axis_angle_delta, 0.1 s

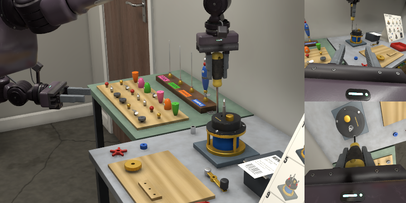R 518 -411 230, 0 -1 -100, -76 65 0, 33. L 297 -77 159, 50 -87 1, -87 -50 0, 49. Base. Camera -629 -1207 693, 69 63 -36, 67 -75 -4

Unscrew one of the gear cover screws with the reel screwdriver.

right position: -0.1 0.0 -0.4; rotation: 0.02 -0.01 1.00 29.5; gripper: 0.0
left position: 0.1 -0.1 0.0; rotation: -0.82 0.56 -0.12 0.1
base: 0.0 0.0 0.0
